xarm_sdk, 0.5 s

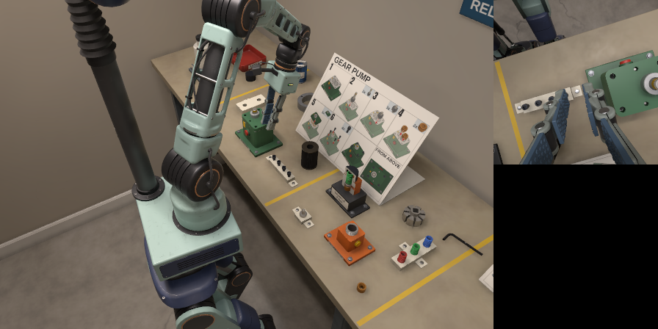R 329 252 1017, -31 -2 -95, -10 99 1, 22. Base. Camera -48 -648 1805, 22 67 -71, 93 -37 -6
arm.set_servo_cartesian([329.0, 252.4, 1017.4, 179.5, -18.0, -174.1])
arm.set_gripper_position(137)
base.move(0.0, 0.0, 0.0)

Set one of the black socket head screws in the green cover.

arm.set_servo_cartesian([331.0, 229.1, 991.8, 179.6, -11.2, -141.0])
base.move(-0.2, 0.1, 0.0)
